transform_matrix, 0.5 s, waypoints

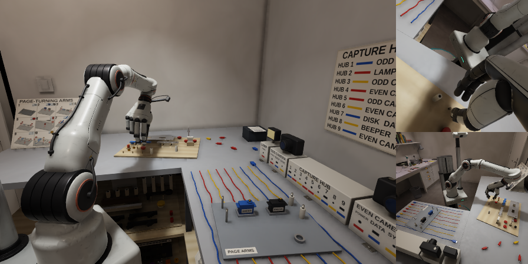R 477 320 82, -7 8 -99, -77 -64 0, 25, tips 21 42 177, 34 89 178, 9 89 178, -14 57 94, -30 56 84. Base. Camera -17 -500 380, 71 65 -27, 67 -74 0
matrix: 0.634 -0.770 -0.067 0.477 -0.766 -0.638 0.076 0.320 -0.101 0.003 -0.995 0.082; gripper: 0.025; thumb: 0.021 0.042 0.177; index: 0.034 0.089 0.178; middle: 0.009 0.089 0.178; ring: -0.014 0.057 0.094; little: -0.030 0.056 0.084
base: 0.000 0.000 0.000

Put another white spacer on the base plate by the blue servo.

matrix: 0.962 -0.271 -0.006 0.584 -0.271 -0.962 -0.001 0.237 -0.006 0.003 -1.000 0.078; gripper: 0.022; thumb: 0.021 0.044 0.177; index: 0.034 0.088 0.178; middle: 0.009 0.088 0.178; ring: -0.014 0.058 0.094; little: -0.030 0.056 0.085
